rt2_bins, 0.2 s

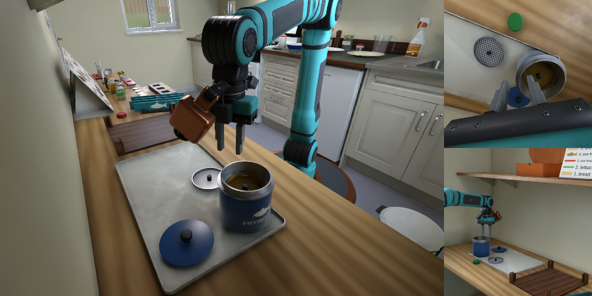R 673 -54 174, 0 0 -100, -11 99 0, 36. Camera 1075 170 440, -74 -45 -51, -51 86 -2

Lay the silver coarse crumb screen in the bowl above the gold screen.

0 115 100 115 129 128 133 172
